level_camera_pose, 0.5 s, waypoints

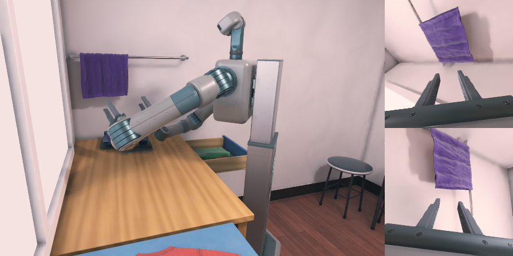R -295 293 1533, -53 -56 64, 36 -83 -43, 49. L -452 292 1361, -58 -56 59, -39 83 40, 50. Base. Camera 1335, 1 28 96, 100 -3 0
R426573633447444564536417457049 L387573590442444559461583540050 B500500500

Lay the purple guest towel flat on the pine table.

R404573641451441564536419453049 L351575624445441560460581543050
